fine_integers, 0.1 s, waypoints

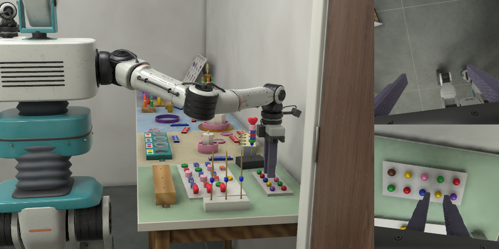R -7 -705 58, 0 0 -100, -100 2 0, 28. L 406 172 312, 0 0 -100, 0 -100 0, 128. Base. Camera -1308 -262 556, 96 -13 -24, -13 -99 0
-651,-70489,5837,-22029,22381,-76,2822,40609,17191,31164,31403,39,4,12800,0,0,0

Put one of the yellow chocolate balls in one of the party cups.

-799,-70469,5335,-22033,22398,-78,2919,40605,17180,31164,31405,35,3,12800,-32,-1,0
